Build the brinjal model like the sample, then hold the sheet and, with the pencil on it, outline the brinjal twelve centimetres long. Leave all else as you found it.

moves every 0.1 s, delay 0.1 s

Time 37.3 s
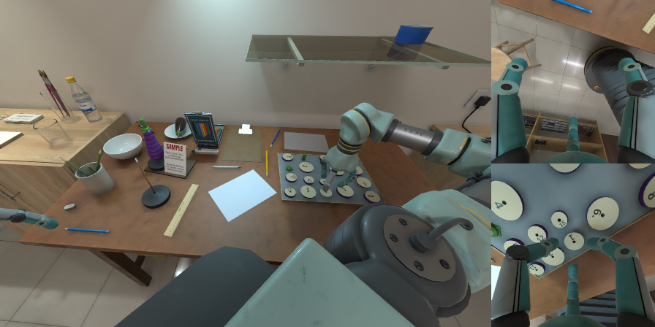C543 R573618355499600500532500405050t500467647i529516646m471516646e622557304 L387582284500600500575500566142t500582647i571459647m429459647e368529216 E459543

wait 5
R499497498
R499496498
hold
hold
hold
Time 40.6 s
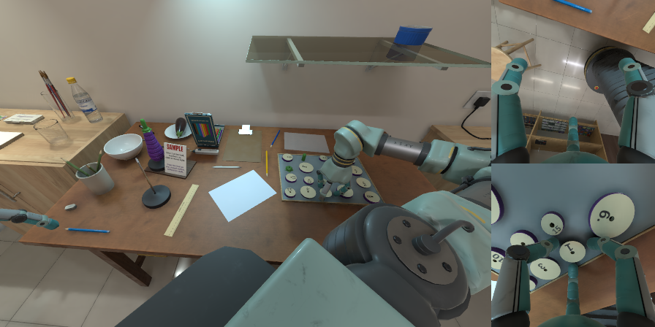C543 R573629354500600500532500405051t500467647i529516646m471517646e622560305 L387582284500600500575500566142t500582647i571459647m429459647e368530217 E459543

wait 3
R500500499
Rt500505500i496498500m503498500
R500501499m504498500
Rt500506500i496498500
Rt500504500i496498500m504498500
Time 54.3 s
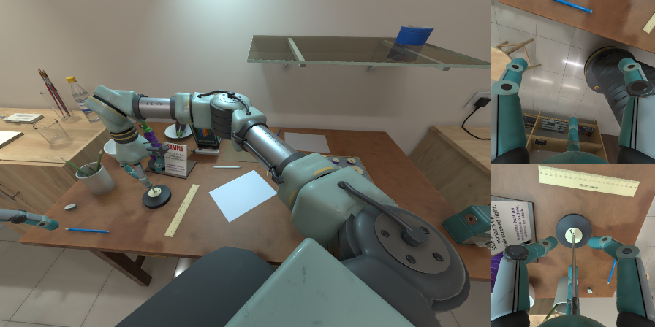C543 R422604352500600500442500419058t500463647i532518646m468518647e492551348 L387583284500600500575500566142t500582647i571459647m429459647e369530216 E459543

R523434499e516463505
R534434499
R547442499
R557451499
R567463498500499499500
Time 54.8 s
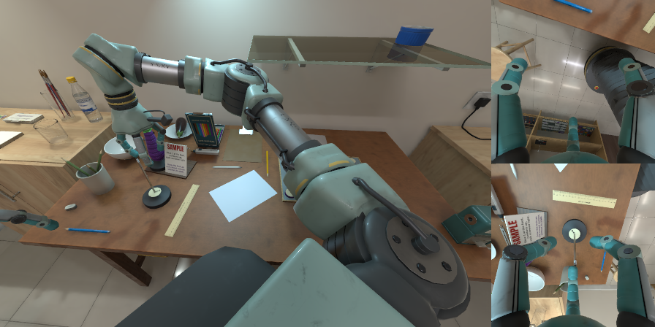C543 R432581352500600500442500419060t500463647i533519646m466519647e500537351 L387583284500600500575500566142t500582647i571459647m429459647e369530216 E459543

R572474498
R576485498
R578492498
R578497499
R579499499
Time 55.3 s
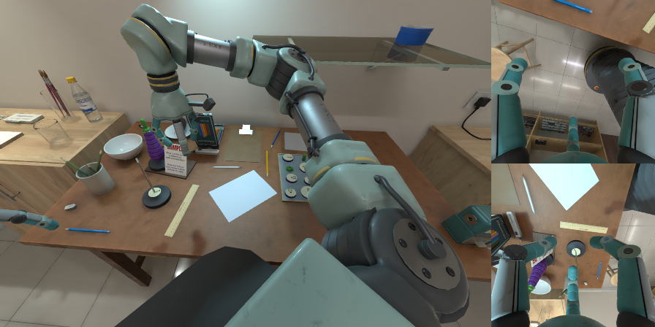C543 R460572351500600501442500418060t500463647i533519646m466519647e525531358 L387583284500600500575500566142t500582647i571459647m429459647e369530216 E459543

R578500498
R578500498499499500500
R578502498
R577506498
R577510499500499499500
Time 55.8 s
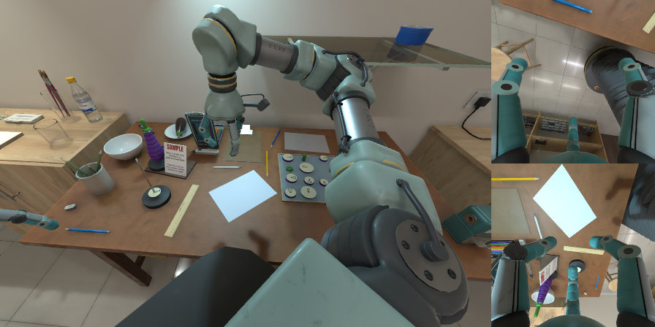C543 R491573351499600500443500418060t500463647i533519646m466519647e555534358 L387582284500600500575500566142t500582647i571459647m429459647e369530216 E459543

R576514500
R575516501500498499500
R574519501
R574521503
R573522504500498499500
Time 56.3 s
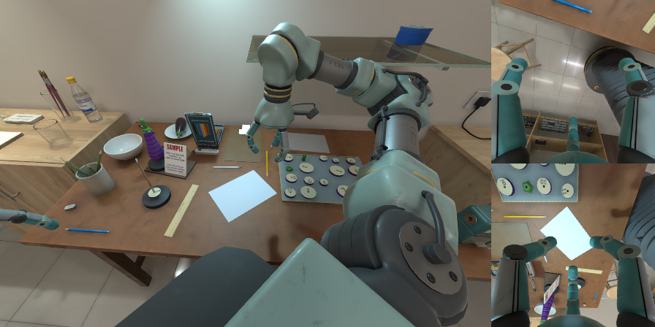C543 R520579352500600500444500417060t500463647i533519646m466519647e584541348 L387582284500600500575500566142t500582647i571459647m429459647e369530216 E459543

R573523505
R572524505
R572525506500499499500
R572525506500499499500
R572525506500498499500e539520446
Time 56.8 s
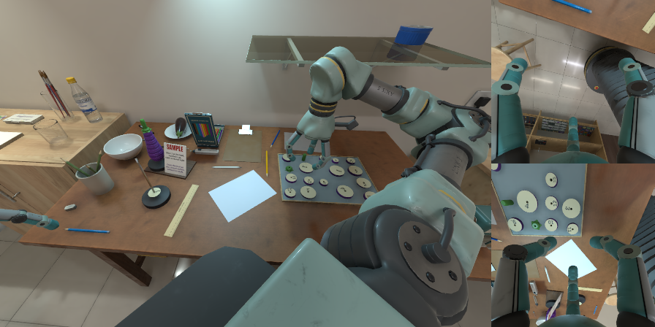C543 R548589354500600500446500416060t500463647i533519646m466519647e607552329 L387582284500600500575500566142t500582647i571459647m429459647e368530216 E459543

R572525506e534517446
R572526506501498500500
R572526507
R571527509501498499500
R571528511e513506467
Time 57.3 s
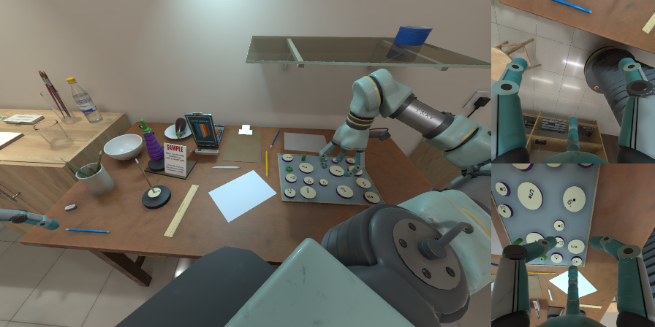C543 R576600358499600500448499415060t500463647i533519646m466519647e620558308 L387583284500600500575500566142t500582647i571459647m429459647e368530216 E459543

R570528513e509505475
R569528515500499499500e506506482
R567529516e503507489
R562530515501498500500
R547531511
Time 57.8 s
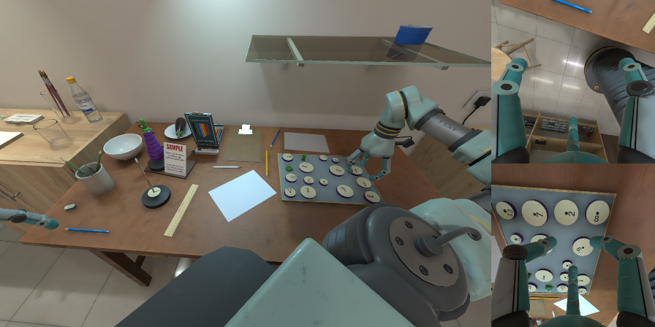C543 R603611364500600499449499414060t500463647i533519646m466519647e624560297 L387582284500600500575500566142t500582647i571459647m429459647e368530216 E459543

R530530507501499499500
R514521503
hold
hold
hold
